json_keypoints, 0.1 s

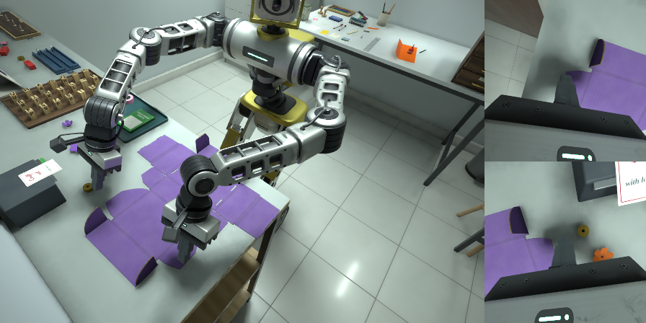R 664 -101 42, 34 -5 -94, -5 -100 3, 0. L 661 208 44, 34 6 -94, 7 -100 -4, 0. Base. Camera 820 420 618, -59 -36 -72, -59 80 9
{"right": {"points": [623.3, -94.9, 154.3, 664.5, -90.7, 41.2, 663.6, -110.6, 41.9]}, "left": {"points": [620.7, 200.7, 157.0, 661.9, 198.0, 43.9, 660.6, 217.9, 44.7]}, "base": [0.0, 0.0, 0.000]}

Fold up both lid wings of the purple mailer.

{"right": {"points": [621.7, -86.0, 152.0, 661.0, -81.9, 38.3, 660.0, -101.9, 39.0]}, "left": {"points": [621.0, 210.2, 153.7, 660.3, 206.8, 39.9, 659.1, 227.0, 40.7]}, "base": [0.0, 0.1, 0.000]}
